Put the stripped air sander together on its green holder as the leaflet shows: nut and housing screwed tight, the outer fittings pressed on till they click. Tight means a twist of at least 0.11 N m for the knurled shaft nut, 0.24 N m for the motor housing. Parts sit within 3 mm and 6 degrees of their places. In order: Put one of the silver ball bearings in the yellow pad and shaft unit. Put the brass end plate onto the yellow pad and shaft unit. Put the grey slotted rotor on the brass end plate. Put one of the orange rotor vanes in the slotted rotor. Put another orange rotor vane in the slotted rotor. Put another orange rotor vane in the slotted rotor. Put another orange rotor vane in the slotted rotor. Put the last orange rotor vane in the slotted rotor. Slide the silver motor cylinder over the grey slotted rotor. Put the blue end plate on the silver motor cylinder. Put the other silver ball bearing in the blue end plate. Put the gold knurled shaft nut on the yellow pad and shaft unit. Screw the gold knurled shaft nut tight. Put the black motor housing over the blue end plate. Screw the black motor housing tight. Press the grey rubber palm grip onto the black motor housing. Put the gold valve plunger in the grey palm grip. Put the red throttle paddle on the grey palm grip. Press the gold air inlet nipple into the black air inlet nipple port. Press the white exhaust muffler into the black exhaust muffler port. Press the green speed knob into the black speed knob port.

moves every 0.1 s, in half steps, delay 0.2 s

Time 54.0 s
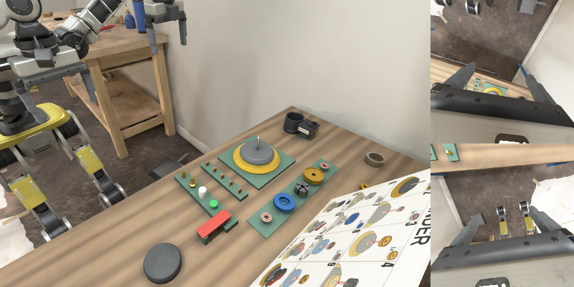C539 R414567366500600500435500424110e356528325 L463555441500600500565500576110e420514498

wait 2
L501502502
L500502506498498501500
L502504512
L501506516496498501500e493508515
L502510518494496502500e489510518
L501512521494496502500e490516520
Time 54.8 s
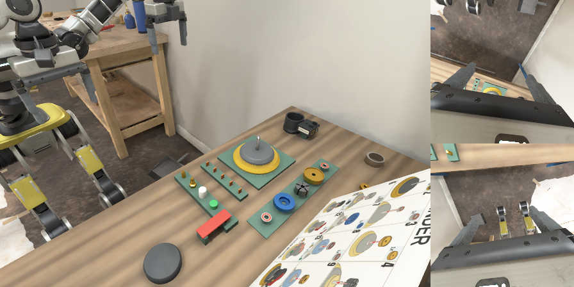C539 R414567366500600500435500424110e356528325 L463556443500600499564501577110e420515500

L502516525494496502500e491520524
L500518525492496503500e492524526
L498522524491498505500e492528526
L497526522489498506500e492534526
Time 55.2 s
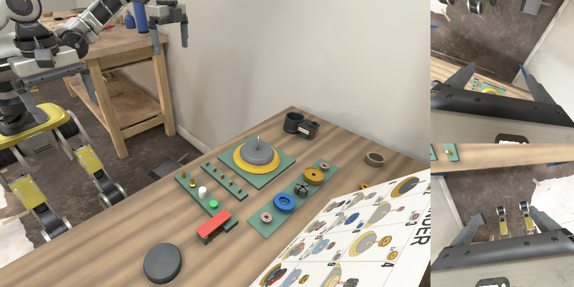C539 R414567365500600500435500424110e356528325 L463558447498600495562505578110e418518504

L498530518489500506500e494536525
L496534514489500506500e497540522
L494538506487502506500
L491540499487506506500
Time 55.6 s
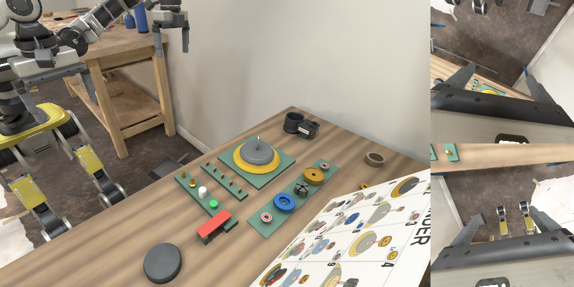C539 R414567366500600500435500424110e356528325 L463565452494599486560515578110e417527511

L490540491487508506500e506548513
L488542483486510509500e511554509
L487542475486514507500e516556503
L486540465487516506500e518550498
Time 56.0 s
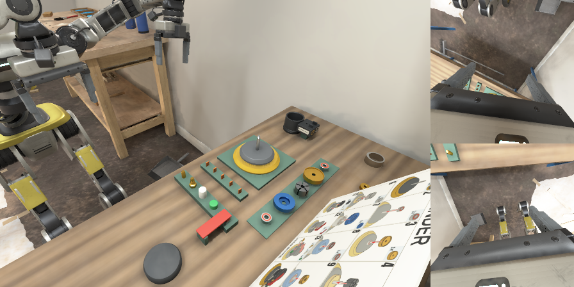C539 R414567366500600500435500424110e356528325 L461573451489597476563525574110e417538514

L482536455489518504500e524546490
L480532450489520504500e529544486
L479528446491524503500e529540479
L478522442492526501500
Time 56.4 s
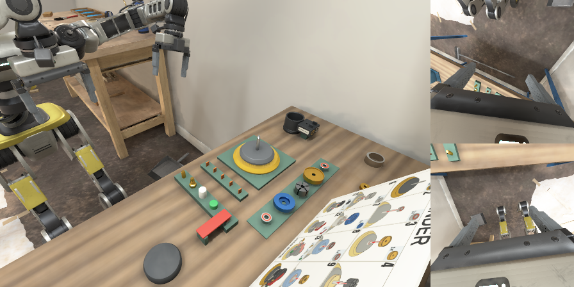C539 R414567365500600500435500424110e356528325 L457581443481593469570535562110e422548512

L475520439493528498500
Re500502500 L475514439495528498500e533516467
L473510440496530495500e534506463
Re500500500 L470504438497532492500e534496459
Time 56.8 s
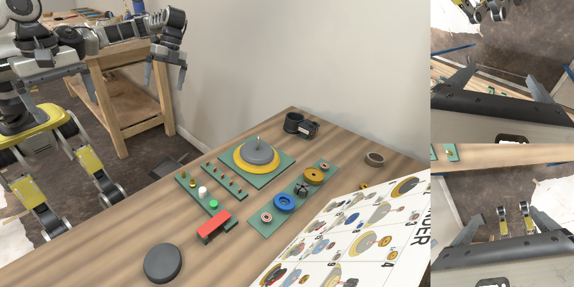C539 R414567365500600500435500424110e356528325 L453586432475592468579538548110e427553508

L472504442501530491500e534492459
Re497496499 L475500453502528489500e529486460
L476500460504528488500e523480462
L480496467504526488500e519472464
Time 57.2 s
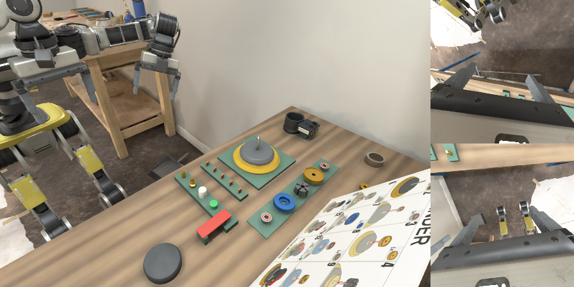C539 R414567366500600500435500424110e356527325 L447587419474593474590533527110e436552497

L484496472506524487500e518470466
L486494477507522485500e514468472
L487494481507520485500e511464471
L491494486507516485500e507462472
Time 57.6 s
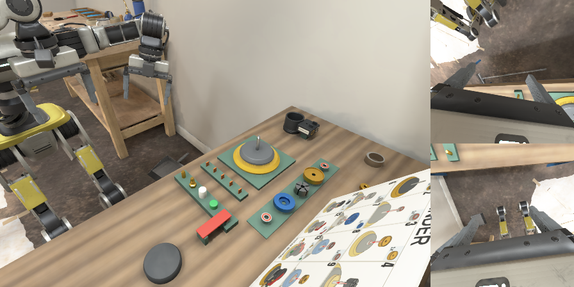C539 R414567366500600500435500424110e356527325 L443587412478596483597523510110e440546490

L497496492510514486500e505464477
L499496496510514486500e502464480
L499494498508512487500e499466485
L500494500506510487500e497470486
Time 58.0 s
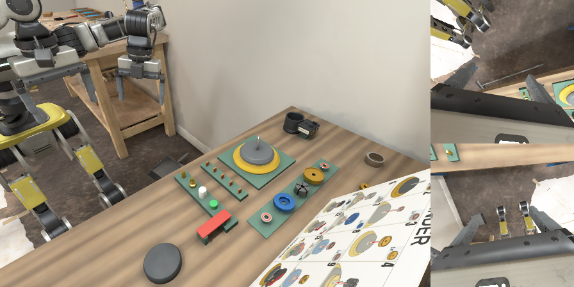C539 R414567366500600500435500424110e356527325 L441586409487599490599513500110e441540486

L503494501507508489500
L505494502506506492500e497478491
L503494503506504492500
L501496502504502494500e496480495
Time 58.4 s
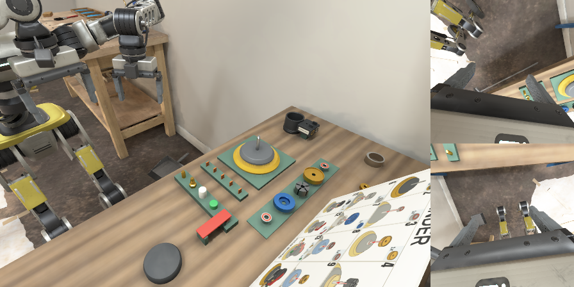C539 R414567366500600500435500424110e356527325 L441584409496600497600504492110e441533483

L501500502503502497500
hold
hold
L500498500
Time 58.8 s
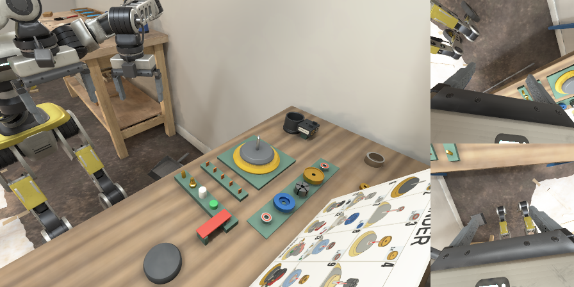C539 R414567366500600500435500424110e356527325 L442584410500600500600500491110e440530482

hold
hold
B500500501
B500500507
B500500517
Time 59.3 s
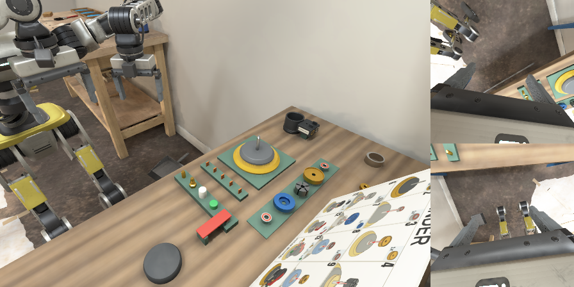C539 R414567366500600500435500424110e356527325 L442583410500600500600500490110e440530482

B500500530
R501500502 L501502502 B500500542
B500500552
R501500502 L501500502 B500500560
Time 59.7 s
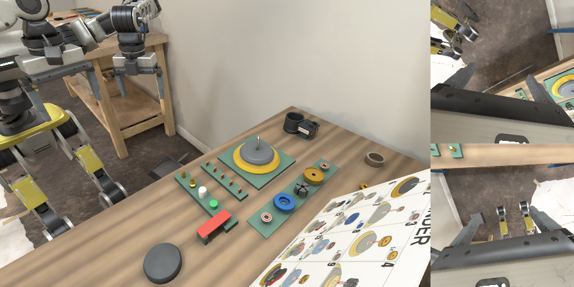C539 R417567369500600500439500421110e361527326 L442583415500600500600500495110e437530487

R501500502 B500500567
B500500573
L499500503 B500500577
B500500579
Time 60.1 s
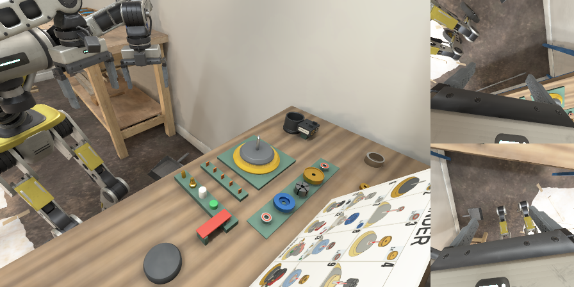C539 R425567388500600500456500410110e382527336 L441584438500600500599500515110e419530510

B500500579
B500500578
B500500574
B500500568
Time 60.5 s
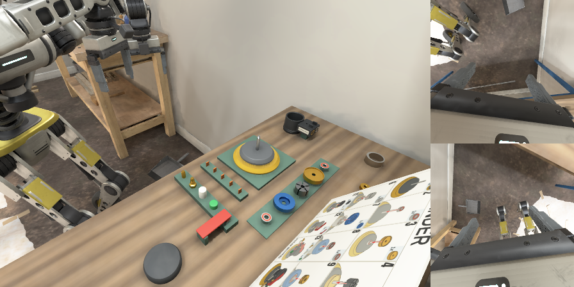C539 R430567412500600500478500402110e400527351 L434584464500600500593500538110e395531529

B500500560
L501500497 B500500551
B500500542
B500500531
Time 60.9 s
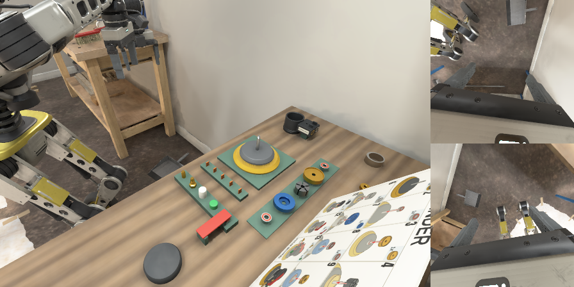C539 R430567429500600500496500400110e409527362 L424584482500600500584500554110e379531538

B500500519
R501500497
L501500497 B506500501
B517500501
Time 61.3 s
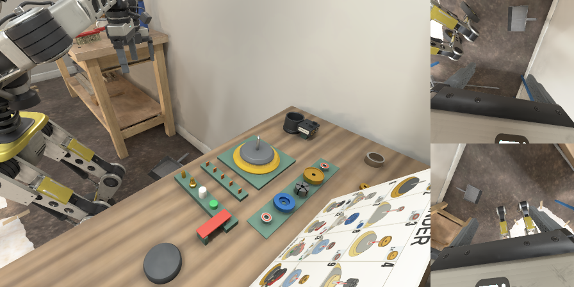C539 R429567439500600500506500400110e415527370 L418584491500600500579500562110e367530542

B528500502
B538500503
B547500504
B555500505
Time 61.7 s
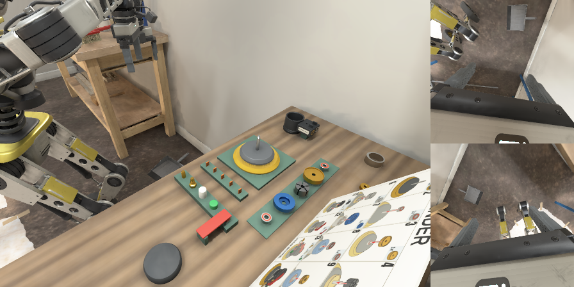C539 R437567440500600500506500400110e426527371 L426584491500600500578500562110e377530542

B561500505
B565501506
B568501506
R500500500 B568500506
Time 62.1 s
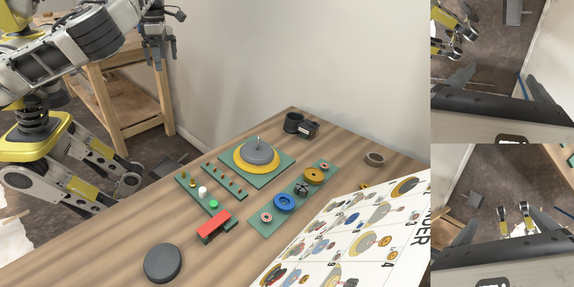C539 R457567442500600500507500400110e444527373 L446584494500600500578500563110e394530544

B566500505
B562500505
B558501505
B551500505
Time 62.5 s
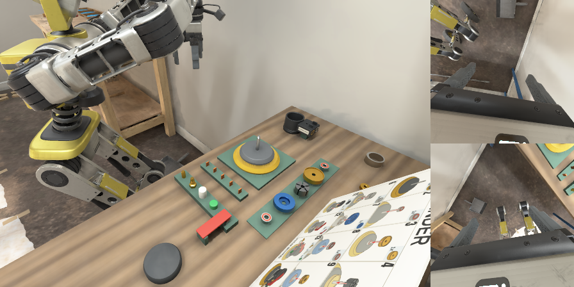C539 R489567447500600500509500400110e481527378 L477584498500600500577500564110e427530548

B543500504
B533500502
B522500501
B511500501
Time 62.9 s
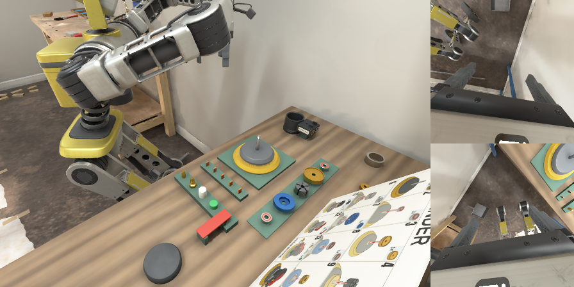C539 R510567450500600500510500401110e500527381 L497584501500600500576500565110e445530550

B503500498
B502500489
B504500477
L504500499 B507500465
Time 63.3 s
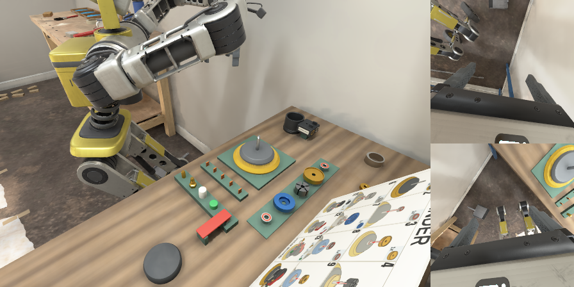C539 R514567451500600500510500401110e503527381 L501584502500600500576500565110e448530550

B508500454
R499500498 B510500445
B512499437
R501500497 B513499430
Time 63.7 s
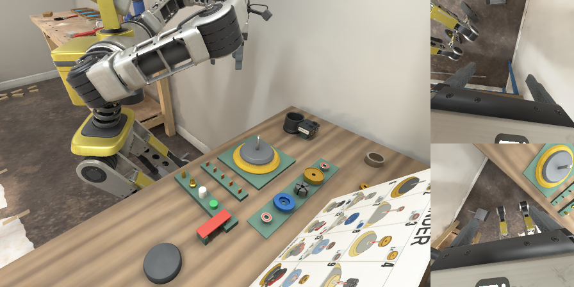C539 R518567439500600500499500400110e499527369 L512584491500600500583500556110e468530545

L501500497 B514499425
B514499422
B514499421
B514499421
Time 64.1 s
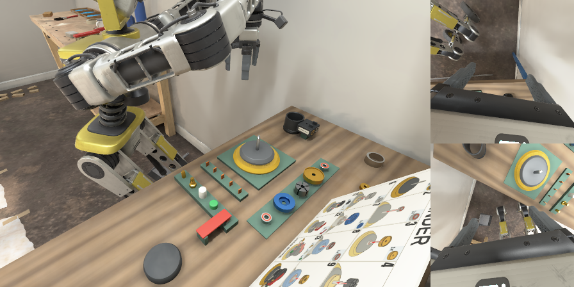C539 R524567417500600500478500403110e490527352 L529583469500600500593500537110e498530530

B514499423
B513499427
B512499433
B510499440
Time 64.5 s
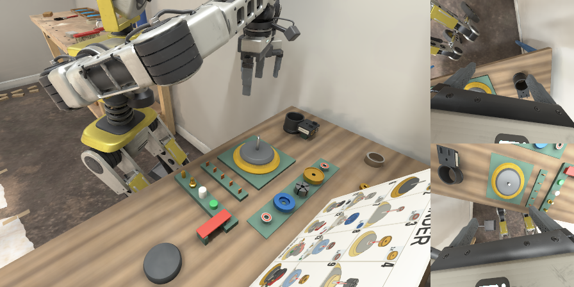C539 R525567392500600500456500410110e477527337 L541584442500600500599500515110e525530509

B509500448
B507500458
R501500502 L501500502 B506500469
B504500481
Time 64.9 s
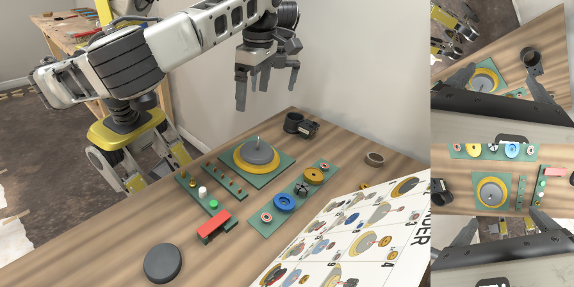C539 R521567374500600500441500419110e466527329 L546583420500600500600500498110e541530490

R501500502 L499500503 B501500492
L499500504
hold
hold
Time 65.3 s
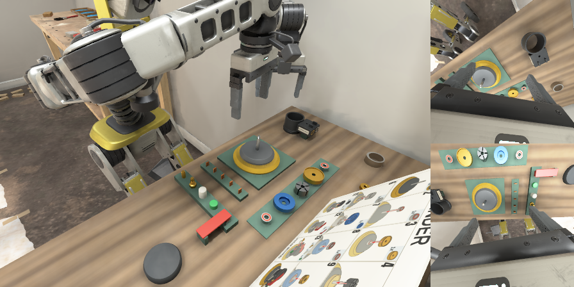C539 R520567369500600500437500422110e463527327 L547584414500600500600500493110e543530486

hold
R476494504500492500500 L514512485500494500500
R449488507500484500500 L529526469500488500500
R429484508500478500500 L545538453500482500500
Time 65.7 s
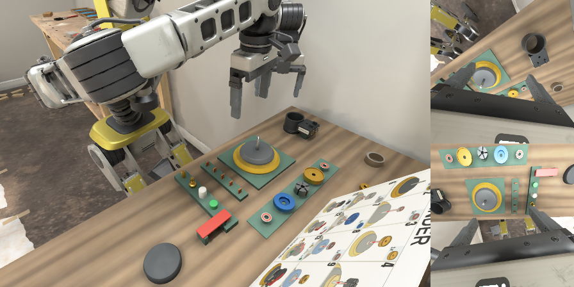C539 R520567369500600500437500422110e463527327 L547583415500600500600500493110e543530487

R415482512500474500482e451470468 L554544441500478500460
R407480513500472500500e445466468 L557550438500476500460
R403478512501472502500e452478472 L557550438499476498460
R403478514501472502500e457488475 L559550437499476498467
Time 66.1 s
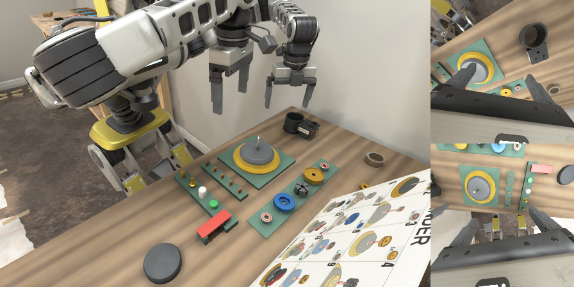C539 R504564372501600500452500412092e453522320 L557592404499600500600501507077e548531473

R403478514501470502500e461490478 L561550437499476498500
R407480513501472502500e464492481 L558550435499476498500
R417482512501474502500e468492486 L558550435499476498500
R436486510501480502500 L556548441499478498500
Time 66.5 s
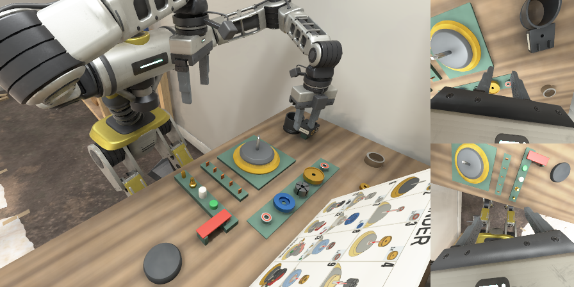C539 R483559374501600500472500404092e444520314 L569603391499600501597500525037e551535456

R456490507501486502500 L551542444497480499500
R478494503 L540532457497484499500
L528522471499488498500
R498500501 L516512484
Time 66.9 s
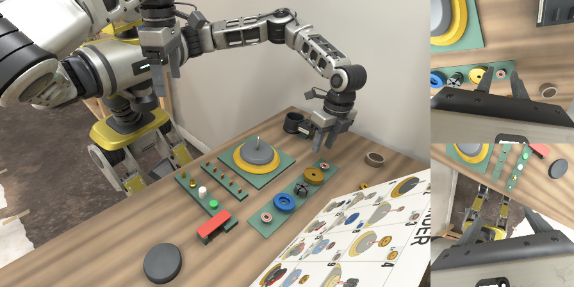C539 R471557376501600500484500401092e440519313 L580613378499600500592500540037e550543441

Le497498491
hold
hold
L497508499500512500500
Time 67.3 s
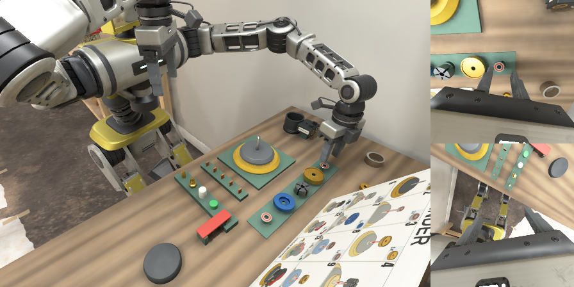C539 R471556376500600500485500401092e440519313 L583615376500600500590500543037e550544437

L494516496500528500500
L494524494500536500500
L494526496500534500500
L495526498500520500500
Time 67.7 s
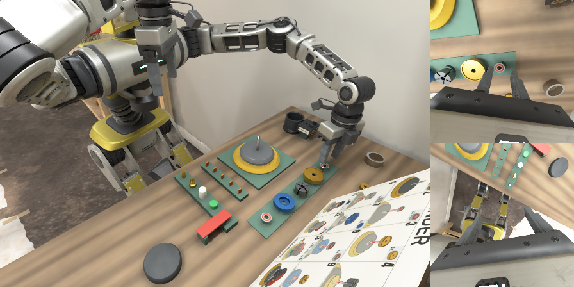C539 R471556376500600500484500401092e440519313 L583616375500600500594500534037e550545437

L497526499
L499518498498502501500
L500508500
L500502500500500500500
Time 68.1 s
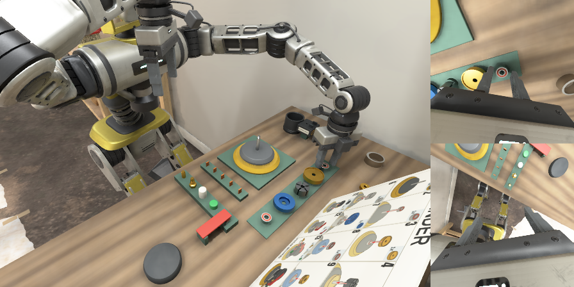C539 R471556376500600500484500401092e440519313 L582623375500600500598500519037e550549436

hold
hold
L500500500500500500486
hold
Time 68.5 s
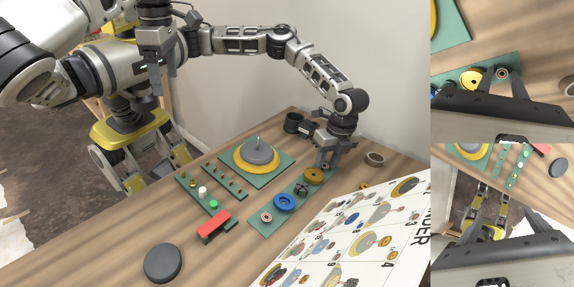C539 R471556376500600500484500401092e441519313 L582623374500600500598500518037e550549436

hold
hold
L498496501500500500497
L492478503500502500500
L483458506500508500500e503466514
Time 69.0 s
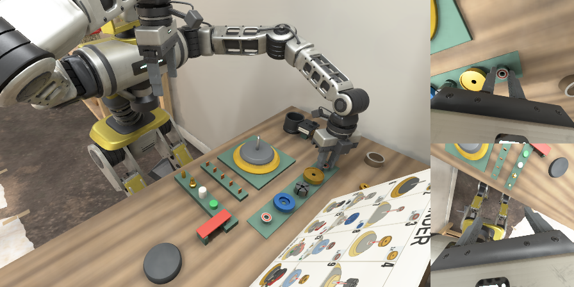C539 R471556376500600500484500401092e441519313 L581623374500600500598500518025e550549436

L459450510500520500500
L433452515500532500500
L420454519500538500500
L416452521500538500500
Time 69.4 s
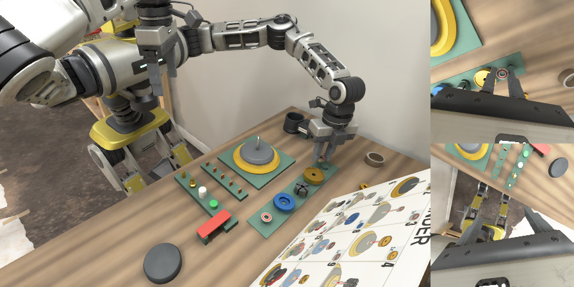C539 R471557376500600500484500401092e441519313 L573614376500600500600500505025e551541443

L415452519501538502500e496464537
L415454519501540502500e493462528
L414458519503540501500
L414462521501538502500
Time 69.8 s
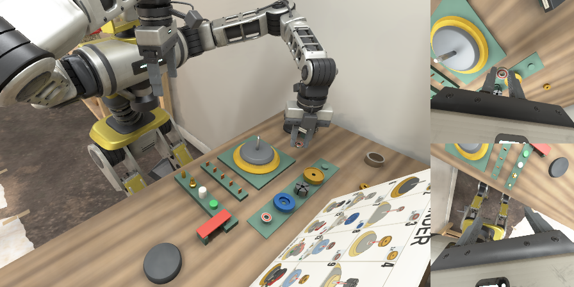C539 R471557376500600500484500401092e441519313 L558605380500600499598499480025e550535450

L416476521501536502500
L420490519500534500500
L435502514500528500500
L456506509501518502500
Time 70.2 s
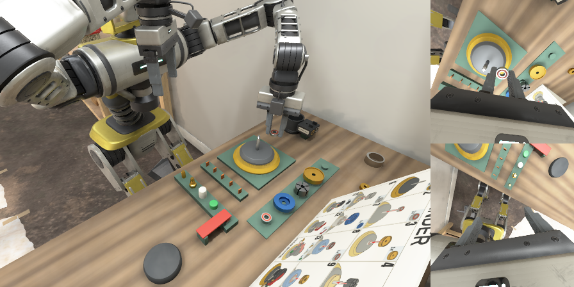C539 R471556376500600500484500401092e440519313 L539598384500600500589500454025e549530454

L478504503501510502500
hold
L500500500
hold
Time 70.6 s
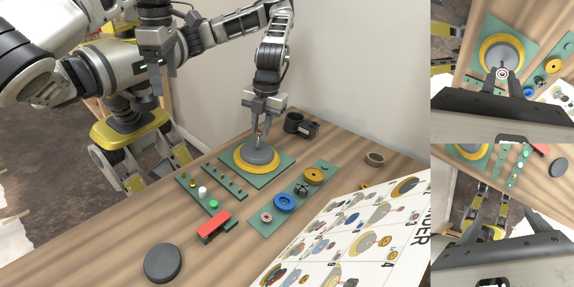C539 R471556376500600500484500401092e441519313 L531599386500600500582500443025e549530454

L500502500
L500512500
L500524500e500500494
L500536500e501504491
L500542500e505518490
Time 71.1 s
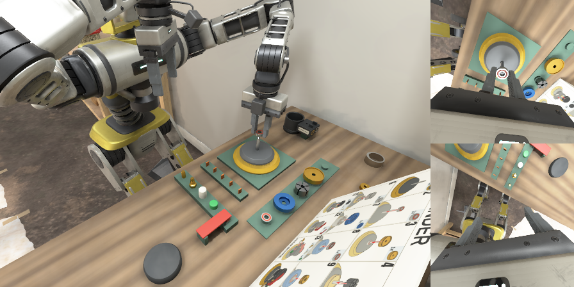C539 R471556376500600500484500401092e441519313 L532602386500600500583500444025e549530454

L500548500e507526489
L500548500e505522490
L500538500
L500526500
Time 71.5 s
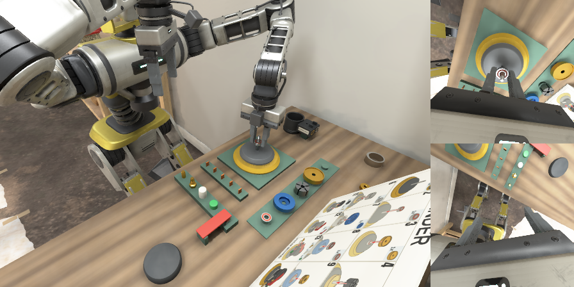C539 R471557376500600500484500401092e441519313 L531611386500600500582500443025e550534452

L500512500
hold
hold
L500500500500500500509
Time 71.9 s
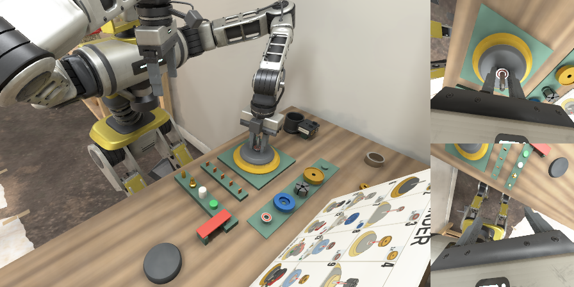C539 R471556376500600500484500401092e441519313 L531615386500600500583500444025e551536451

hold
hold
hold
L500486500
L500460500
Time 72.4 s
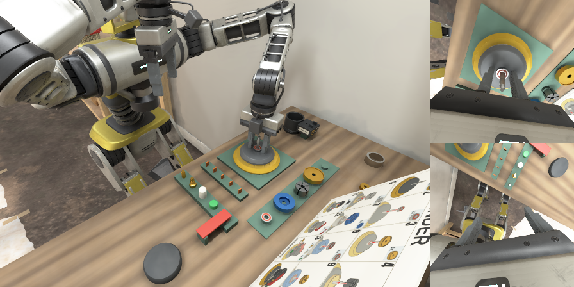C539 R471556376500600500484500401092e441519313 L531615386500600500583500444034e551536451

L502432499
L504412499502498499500
L525424487502490499500e489464504
L557458468500478500500
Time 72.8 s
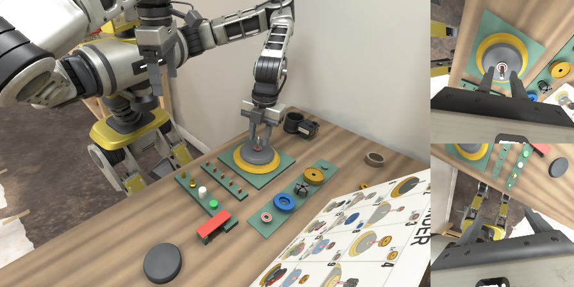C539 R471556376500600500484500401092e441519313 L532602386500600500583500444034e549531454

L580498455500470500533
L585528452500468500500
L583544452500468500500e503528453
L582552455500468500500e499530449
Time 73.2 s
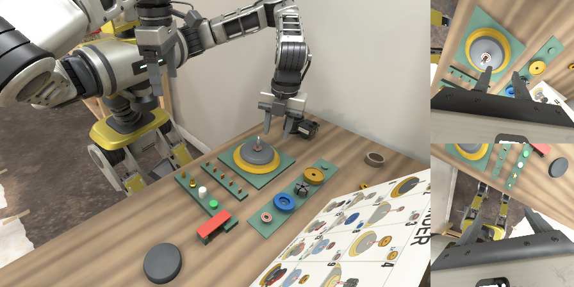C539 R471556376500600500484500401092e440519313 L544598379500600500591500458058e549529451

L578554456499468498500
L574552457499470498500
L564544465499474498500
L548534475499480498500
